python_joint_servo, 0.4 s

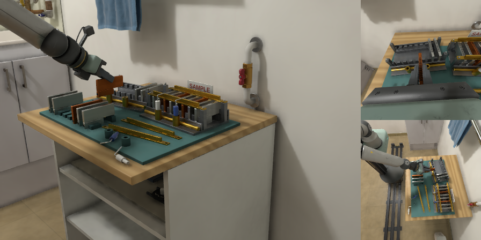R joints -94 -58 -123 110 -139 -4 -107, 565 -313 118, 79 12 -60, 15 -99 -1, 9. Torso joints 455. Base. Camera -59 -1367 400, 62 71 -34, 75 -66 -2
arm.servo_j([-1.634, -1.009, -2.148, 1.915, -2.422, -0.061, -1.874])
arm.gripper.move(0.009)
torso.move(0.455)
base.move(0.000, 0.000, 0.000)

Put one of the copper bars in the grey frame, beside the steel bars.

arm.servo_j([-1.900, -1.027, -2.281, 1.642, -2.390, -0.163, -1.803])
arm.gripper.move(0.000)
